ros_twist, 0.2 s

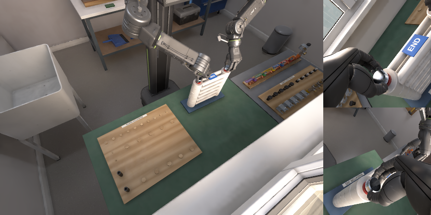R 498 -106 1033, 1 -2 -100, -34 94 -2, 23, tips 11 21 104, 20 58 105, 5 56 105, -8 34 54, -18 32 49. L 504 94 1032, -1 0 -100, -95 31 1, 23, tips 13 -21 104, 20 -57 106, 5 -56 105, -8 -34 53, -18 -33 48. Base. Camera 885 -584 1642, -46 29 -84, 51 86 2

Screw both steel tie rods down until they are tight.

right_twist: {linear: {x: 0.001, y: 0.002, z: 0.001}, angular: {x: 0.03, y: 0.03, z: -1.24}}
right_gripper: {position: 0.008}
right_thumb: {thumb_x: 0.003, thumb_y: 0.005, thumb_z: -0.002}
right_index: {index_x: 0.003, index_y: -0.009, index_z: -0.001}
right_middle: {middle_x: 0.001, middle_y: -0.007, middle_z: -0.002}
right_ring: {ring_x: 0.000, ring_y: 0.000, ring_z: -0.006}
right_little: {little_x: 0.000, little_y: 0.000, little_z: -0.005}
left_twist: {linear: {x: -0.004, y: 0.001, z: 0.008}, angular: {x: -0.05, y: 0.00, z: -1.27}}
left_gripper: {position: 0.008}
left_thumb: {thumb_x: 0.001, thumb_y: -0.009, thumb_z: -0.006}
left_index: {index_x: 0.000, index_y: 0.002, index_z: -0.006}
left_middle: {middle_x: 0.000, middle_y: 0.007, middle_z: -0.002}
left_ring: {ring_x: 0.000, ring_y: 0.000, ring_z: -0.006}
left_little: {little_x: 0.004, little_y: 0.000, little_z: -0.005}
cmd_vel: {linear: {x: 0.000, y: 0.000}, angular: {z: 0.00}}
